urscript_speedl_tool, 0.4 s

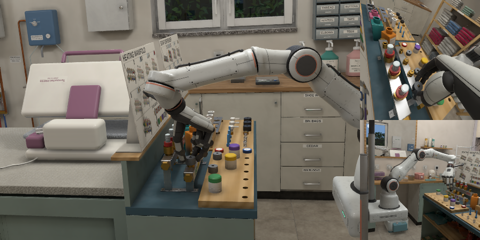R 8 466 1329, -11 99 8, 85 5 53, 30, tips 21 41 177, 34 92 178, 9 93 178, -14 60 79, -31 60 72. Base. Camera 1435, -1 25 97, 100 5 0

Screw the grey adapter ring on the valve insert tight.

speedl(in_tool([-0.003, 0.001, -0.001, 0.14, -0.16, -1.76]), a=5)
rq_move(193)
set_thumb([0.000, -0.003, 0.000])
set_index([0.000, 0.003, 0.000])
set_middle([0.000, 0.000, 0.000])
set_ring([0.000, -0.002, 0.013])
set_little([-0.002, -0.004, 0.012])
set_base([0.000, 0.000, 0.000])
